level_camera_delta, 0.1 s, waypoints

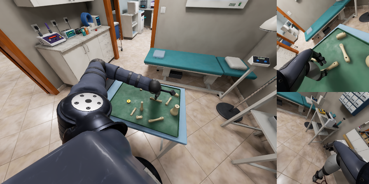R 570 307 -248, 0 100 0, 87 0 49, 96, tips 15 -12 123, 21 106 124, 4 106 125, -13 107 122, -28 104 102. L 137 540 444, 0 100 0, -37 0 -93, 18, tips 15 -30 124, 24 -63 125, 7 -63 125, -9 -40 66, -22 -39 59. Base. Head 51 48. Camera 592, 0 74 67, 100 0 0

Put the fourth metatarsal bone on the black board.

R500500500500500500500t500500500 L501501499500500500502t500502500i500498500m500498500r500501499l500500499 B500500501 E495500
